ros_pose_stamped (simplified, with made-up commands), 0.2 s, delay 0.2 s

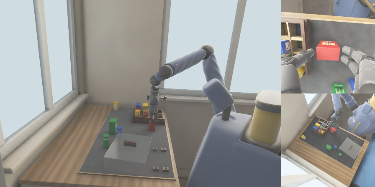R 531 -34 110, 0 0 -100, -58 82 0, 81, tips 0 -53 177, 15 51 178, -15 51 178. Base. Camera -148 1041 672, 57 -77 -30, -79 -61 4
pose: {position: {x: 0.5310, y: -0.0339, z: 0.1104}, orientation: {x: -0.302, y: 0.953, z: 0.001, w: 0.003}}
gripper: {position: 0.0813}
thumb: {thumb_x: 0.0000, thumb_y: -0.0529, thumb_z: 0.1766}
index: {index_x: 0.0152, index_y: 0.0509, index_z: 0.1781}
middle: {middle_x: -0.0152, middle_y: 0.0509, middle_z: 0.1783}
base: {forward: 0.0000, left: 0.0000, turn_left: 0.000}

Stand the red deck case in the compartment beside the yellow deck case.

pose: {position: {x: 0.5318, y: -0.0336, z: 0.1052}, orientation: {x: -0.301, y: 0.954, z: 0.000, w: 0.003}}
gripper: {position: 0.0770}
thumb: {thumb_x: 0.0000, thumb_y: -0.0489, thumb_z: 0.1766}
index: {index_x: 0.0152, index_y: 0.0469, index_z: 0.1781}
middle: {middle_x: -0.0152, middle_y: 0.0469, middle_z: 0.1783}
